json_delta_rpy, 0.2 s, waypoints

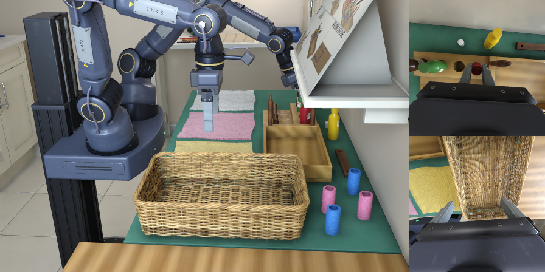R 400 -384 230, 0 0 -100, 0 -100 0, 110. L 662 79 114, 42 -1 -91, 0 -100 1, 22. Base. Camera 523 -1398 611, -13 91 -39, 99 12 -4

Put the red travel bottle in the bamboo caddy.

{"right": {"position": {"x": 0.2, "y": 0.1, "z": 0.0}, "rotation": {"roll": -0.1, "pitch": 0.0, "yaw": 0.0}}, "left": {"position": {"x": -0.1, "y": 0.0, "z": -0.6}, "rotation": {"roll": 0.5, "pitch": 0.1, "yaw": 0.0}, "grip": 0.37}, "base": {"forward": 0.1, "left": 0.2, "turn_left": 0.0}}
